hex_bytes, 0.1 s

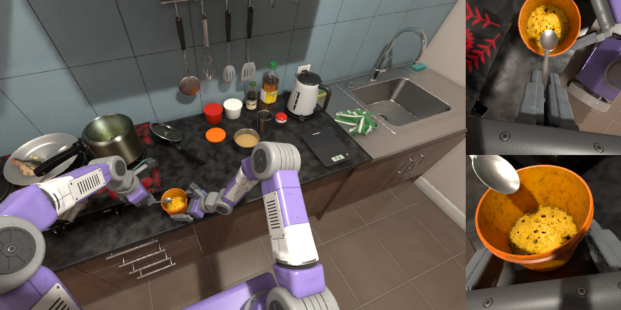R -212 819 414, -83 52 19, 22 0 97, 94. L -285 685 368, 17 97 15, 64 1 -77, 8. Camera 1663, 0 77 64, 100 0 0

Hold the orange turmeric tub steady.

8078068058018088026CF8108018218057AD7FEFFF
